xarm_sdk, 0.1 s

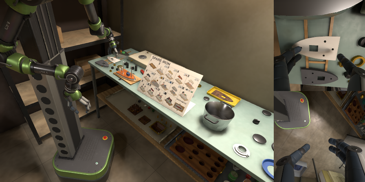R 161 -216 122, 31 1 -95, 95 4 31, 49, tips 0 -34 146, 12 32 147, -12 32 147. L 126 701 60, 0 0 -100, 78 -63 0, 95, tips 0 57 145, 12 -56 147, -12 -56 146. Base. Camera 518 -875 775, -6 81 -59, 99 11 4
right.set_servo_cartesian([160.5, -216.0, 121.9, 162.1, 0.1, 92.3])
right.set_gripper_position(332)
right.move_thumb(0.0, -33.9, 145.8)
right.move_index(11.5, 32.4, 146.7)
right.move_middle(-11.5, 32.5, 146.7)
left.set_servo_cartesian([125.7, 701.5, 60.4, -180.0, -0.2, 50.9])
left.set_gripper_position(643)
left.move_thumb(0.0, 56.9, 145.3)
left.move_index(11.5, -55.5, 146.6)
left.move_middle(-11.5, -55.8, 146.5)
base.move(0.0, 0.0, 0.0)

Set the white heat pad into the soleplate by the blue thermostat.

right.set_servo_cartesian([160.6, -215.9, 121.9, 162.1, 0.2, 92.3])
right.set_gripper_position(334)
right.move_thumb(0.0, -34.2, 145.9)
right.move_index(11.5, 32.8, 146.7)
right.move_middle(-11.5, 32.8, 146.7)
left.set_servo_cartesian([126.8, 701.5, 57.4, -180.0, -0.2, 30.9])
left.move_thumb(0.0, 56.7, 145.2)
left.move_index(11.5, -56.3, 146.7)
left.move_middle(-11.5, -56.2, 146.4)
base.move(0.1, -0.2, 0.0)
